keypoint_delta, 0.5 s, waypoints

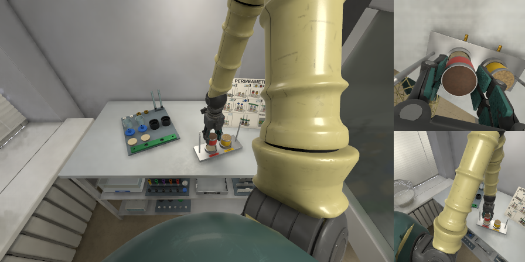R 77 587 534, 0 100 -1, 93 0 36, 51. Head -39 45. Camera 706, 0 71 70, 100 0 0

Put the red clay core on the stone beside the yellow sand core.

R501525499509500504490500497 E501500
